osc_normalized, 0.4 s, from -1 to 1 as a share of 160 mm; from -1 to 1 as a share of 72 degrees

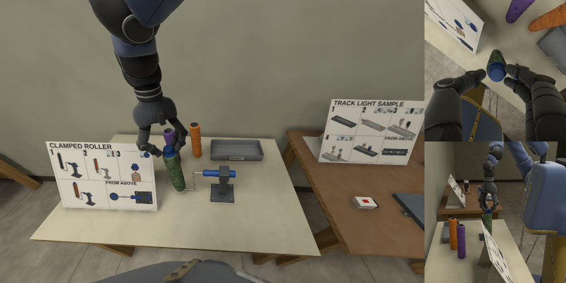R 432 211 1049, -1 0 -100, 71 -70 -1, 38, tips 0 -31 176, 15 29 178, -15 30 178. Camera 136 11 1387, 71 11 -69, 16 -99 0

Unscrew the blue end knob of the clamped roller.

[-0.002, 0.000, 0.000, 0.003, 0.003, -0.583, 0.50, 0.000, 0.000, 0.000, 0.000, 0.000, 0.000, 0.000, 0.000, 0.000]
